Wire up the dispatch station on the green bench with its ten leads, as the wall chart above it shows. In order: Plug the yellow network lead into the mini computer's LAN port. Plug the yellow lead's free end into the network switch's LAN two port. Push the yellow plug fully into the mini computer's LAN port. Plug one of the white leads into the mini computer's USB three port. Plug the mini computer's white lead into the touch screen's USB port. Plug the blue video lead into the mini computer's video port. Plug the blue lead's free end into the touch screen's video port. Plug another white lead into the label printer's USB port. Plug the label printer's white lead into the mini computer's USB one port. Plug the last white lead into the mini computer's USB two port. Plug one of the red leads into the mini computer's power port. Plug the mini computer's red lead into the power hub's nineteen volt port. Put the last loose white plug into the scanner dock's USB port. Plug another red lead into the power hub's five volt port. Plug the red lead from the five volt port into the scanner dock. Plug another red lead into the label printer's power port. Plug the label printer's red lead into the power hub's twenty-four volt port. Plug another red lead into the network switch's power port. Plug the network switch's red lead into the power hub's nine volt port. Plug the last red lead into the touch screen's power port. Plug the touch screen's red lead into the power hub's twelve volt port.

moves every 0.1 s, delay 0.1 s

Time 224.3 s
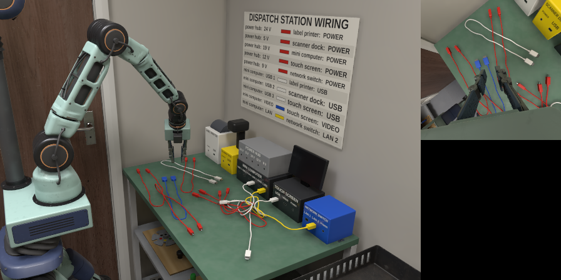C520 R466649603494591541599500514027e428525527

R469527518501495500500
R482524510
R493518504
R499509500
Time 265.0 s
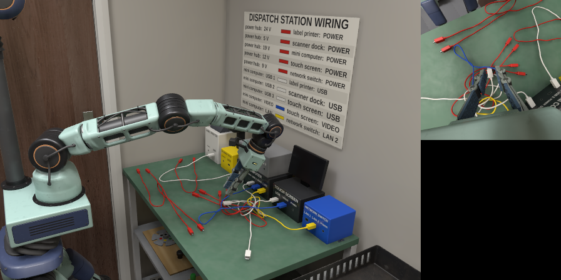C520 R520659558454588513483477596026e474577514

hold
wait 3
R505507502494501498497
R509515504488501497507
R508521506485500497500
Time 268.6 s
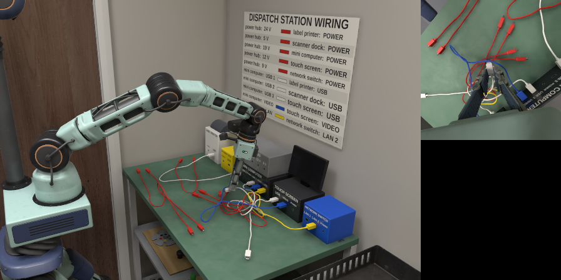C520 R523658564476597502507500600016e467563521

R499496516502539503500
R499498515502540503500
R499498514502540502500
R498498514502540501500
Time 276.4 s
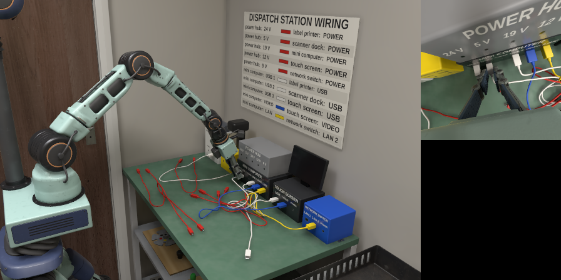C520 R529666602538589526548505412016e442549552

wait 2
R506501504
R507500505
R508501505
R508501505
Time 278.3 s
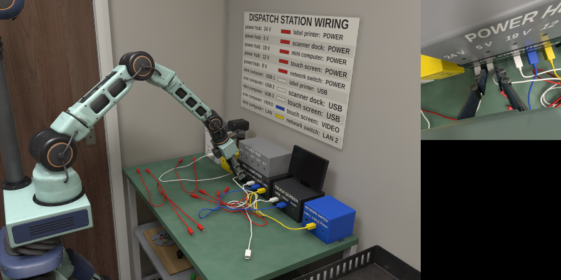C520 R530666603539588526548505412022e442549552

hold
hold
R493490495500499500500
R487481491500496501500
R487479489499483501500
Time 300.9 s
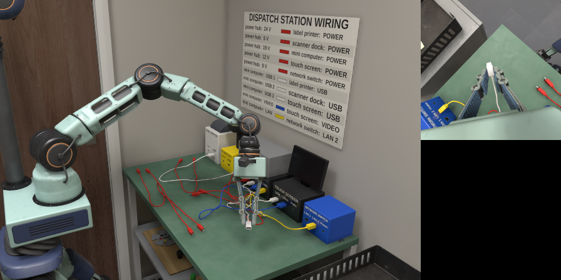C520 R531650498500591458400501501016e453561551

R491467541499482501500
R490478546500480500500
R490486547500479500500
R490492548500478501500
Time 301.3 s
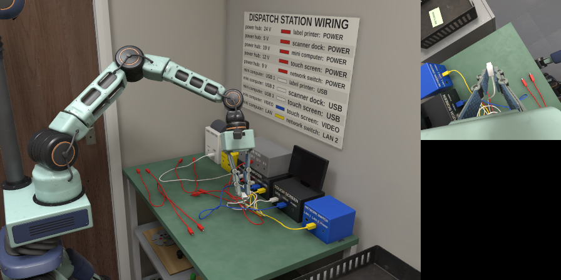C520 R527637516513591460404501471016e437548557

R490496549500478501500
R489498549500477501500
R489499548500476500500
R490499548501476500500
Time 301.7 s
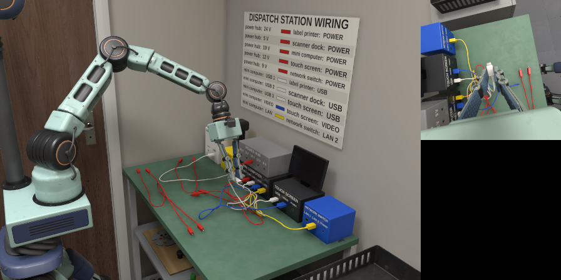C520 R522635538525590466420500440016e424541560

R490500547501476501500
R490500546501476501500
R490500547501475500500
R490500546500476500500
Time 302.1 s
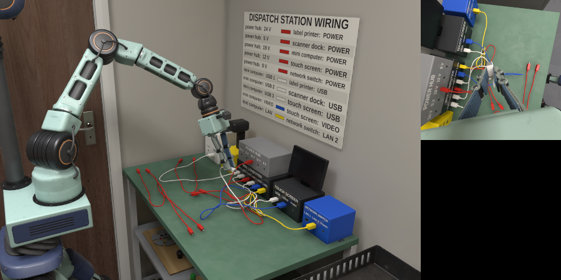C520 R517635559536591478447500415016e414536559

R491501546500476500500
R491501548501476501500
R491501547501476501500
R491501547501477500500
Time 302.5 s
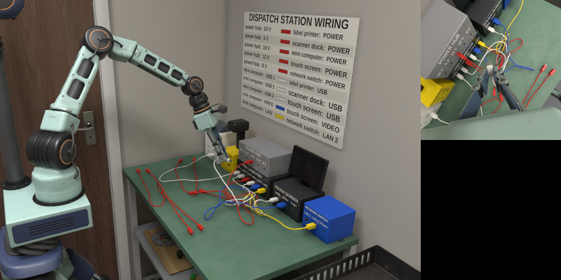C520 R513635579541591492481500402016e411533557

R491502549501477500500
R491505551501478500500e503505504
R493508551501479500500e506508508
R494514550500480500500e512511509
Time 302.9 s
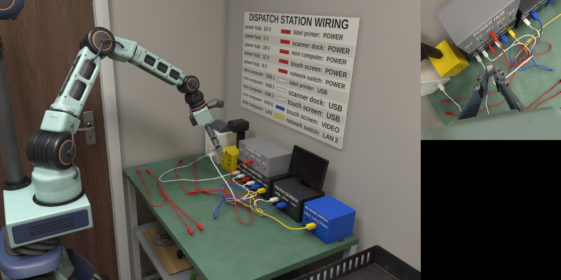C520 R509637601541591506515500401016e411533557

R497520548501482500500e517516511
R501531544501484500500
R504540538501486500500
R508544527501490500500
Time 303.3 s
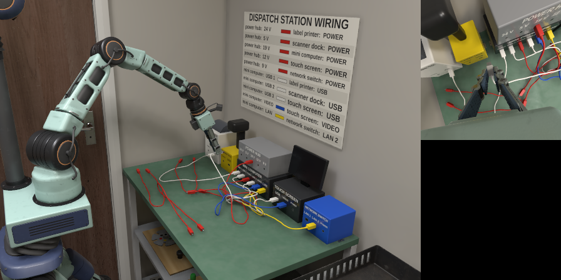C520 R508648621538591516540499409016e418541563

R510544517501494500500
R509534508502497500500
R506523503501499500500
R502510501
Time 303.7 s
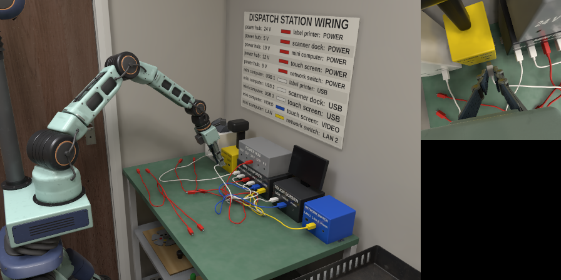C520 R512664628536591520548500412016e427553568

R501502500
hold
hold
hold
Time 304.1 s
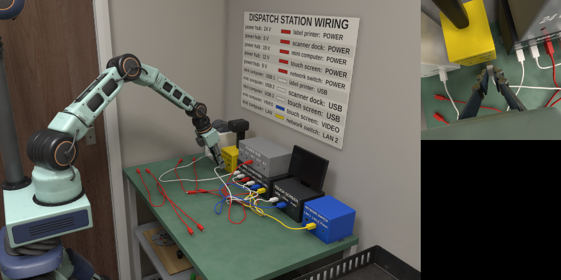C520 R512666628536591520548500412016e428554569

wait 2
R502500502500500501500
R504500504501500502500
R505500505
R506500504
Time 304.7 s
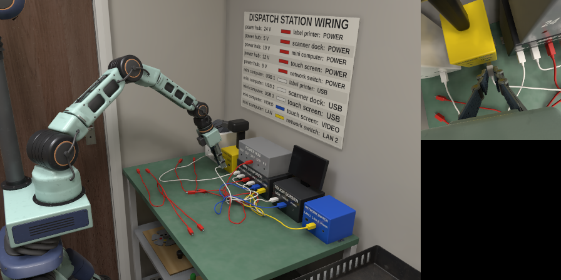C520 R513666629535591521548502412016e430555568

R507500504
R508500504
R506500503
hold
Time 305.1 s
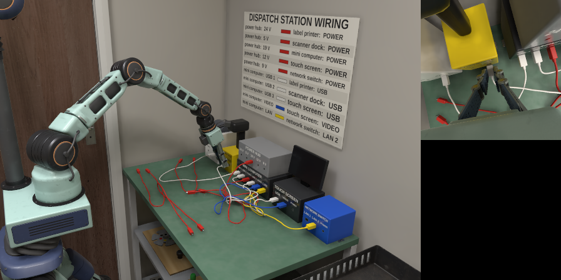C520 R515666630534592521548502412016e432557569

hold
R505501503
R507501504
R508500504
R507500504
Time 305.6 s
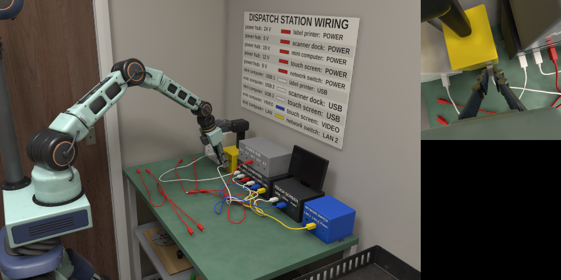C520 R516666630534592521548502412016e432558569

hold
hold
R502501501
R498501499
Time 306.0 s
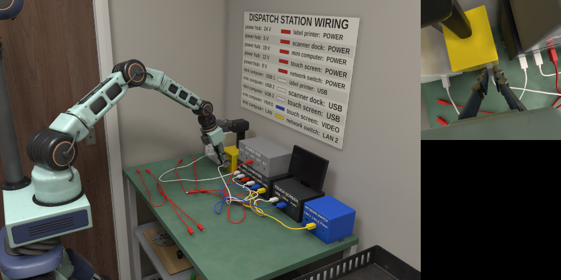C520 R516666631534592520548502412016e433559569

hold
R498500499
hold
hold
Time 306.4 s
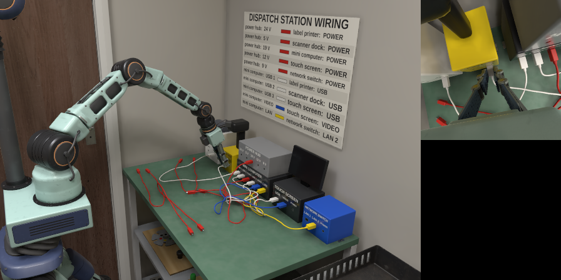C520 R516666631535591521548502412016e432558569

R499500500
R500500500499500500515
R500500500499500500506
hold
hold
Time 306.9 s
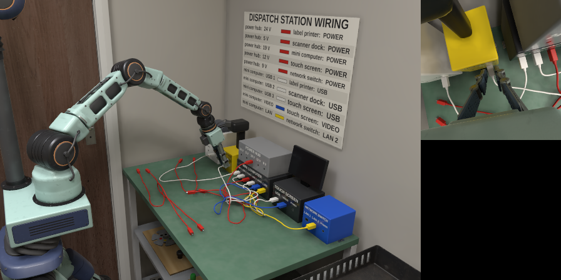C520 R516666631535591521548501412022e432558569

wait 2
R497489499
R494477497500498500503
R491466493500490500503
R490463490500480501497
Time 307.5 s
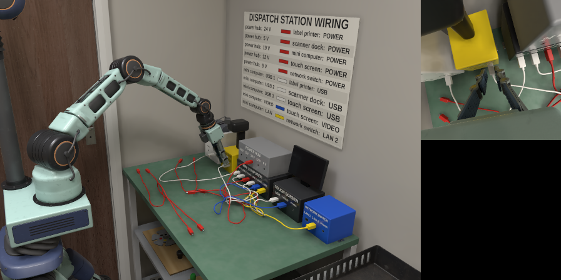C520 R515661630535591521549501413024e430554568

R489463487500473501500
R489469486500470500500
R488474485500467500500
R488479483500466501500
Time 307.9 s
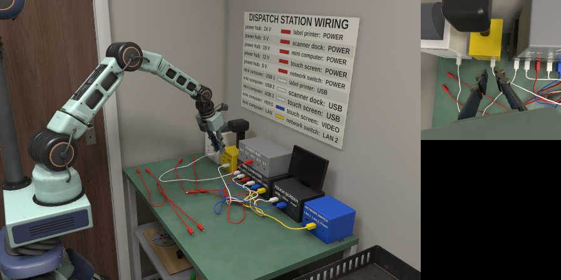C520 R510645625526591532577501436021e434541551

R488485481500466501500
R488489479500464501500
R488494478500464501500
R488498478500465501500
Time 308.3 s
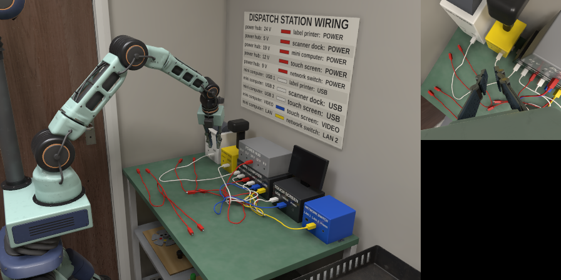C520 R505638617507591540599500483021e441536535

R488500478500465501500e517509485
R488500479500464501500
R488500479500464501500
R488501479500465501500
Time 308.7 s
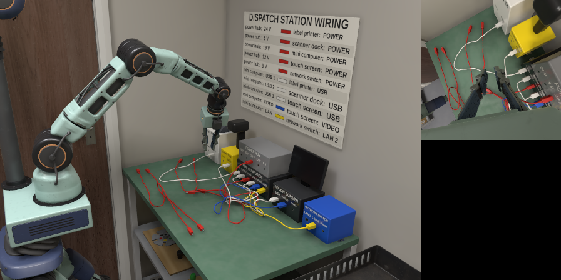C520 R500637607485591538593500536021e448540528

R488501480500466501500
R487501480500465501500
R486502479500465501500
R486503479500466501500
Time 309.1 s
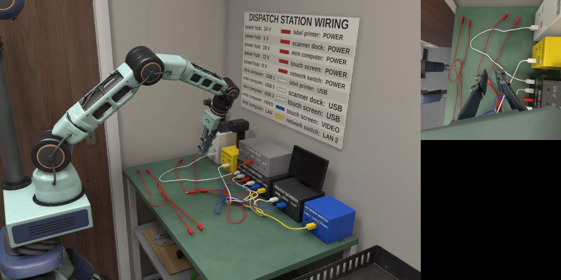C520 R494637598467591525562500579021e454545526

R485508478500466501500
R486515480500466501500
R488525484500468500500
R490532489500471500500
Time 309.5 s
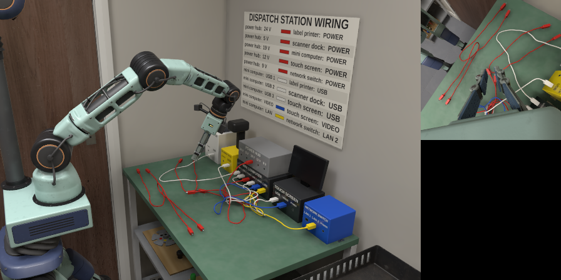C520 R488641588458591506515500599021e457549527

R494538492500479500500
R497540496500487500500
R498533498500494500500
R499522500
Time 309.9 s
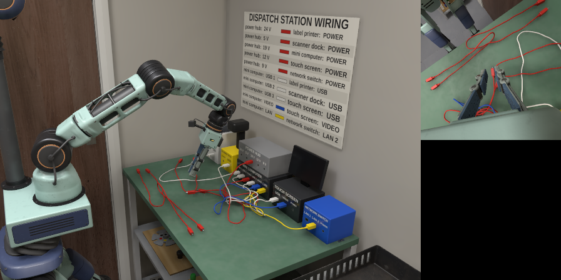C520 R485657585459591492482500598021e461556531

R501510500
hold
hold
hold
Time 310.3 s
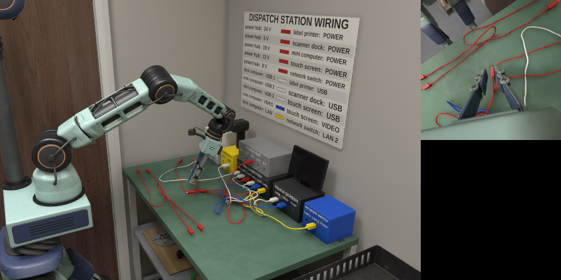C520 R485663585459591492480500598021e462560531

hold
hold
hold
R501507500500504500500
R501515499499508500500
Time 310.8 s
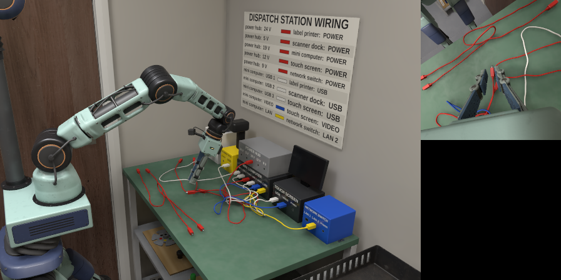C520 R485663585459591492481500598021e462559531

R502522499499510500500
R502524500500510500500
R501520499501506500500
R500514499
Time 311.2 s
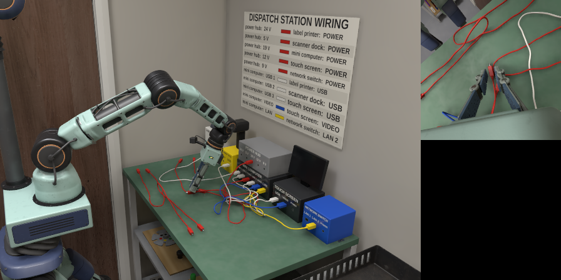C520 R486673585458591497495501600021e464563531

R500508500
hold
R500505500499500500500
hold
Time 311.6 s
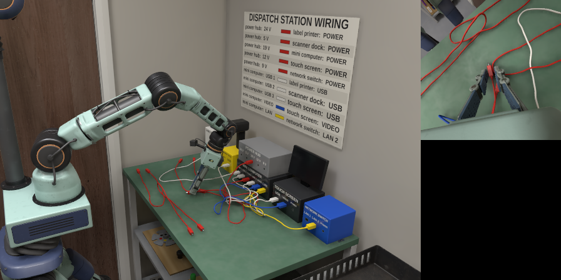C520 R486674585458591499496499600021e465564530

R500504499499500500479
R500502498
R500501498
R500501498
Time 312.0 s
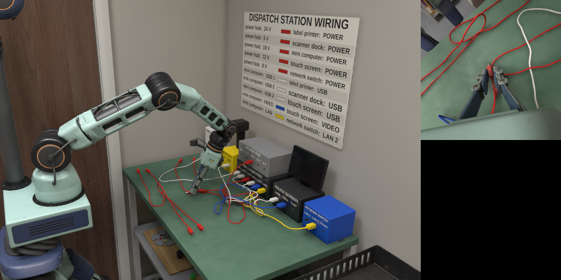C520 R486674585458591499496499600012e465564530

hold
hold
hold
hold
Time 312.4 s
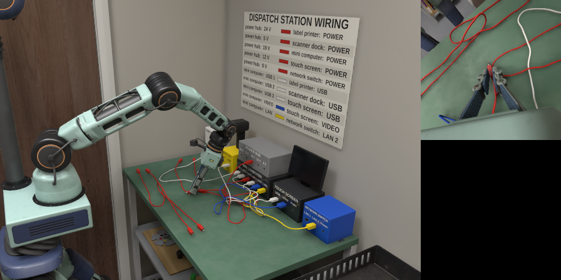C520 R486674585458591499496500600011e465564530

R500489499
R501477499499502500500
R502466499500511500500
R502463499500521501500
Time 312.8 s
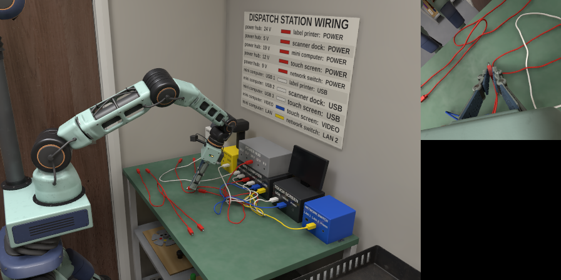C520 R486668584458591499499500600011e464561530

R503464498500529501500
R503468499500533501500e483468481
R504472499501534500500
R505474499501534500500
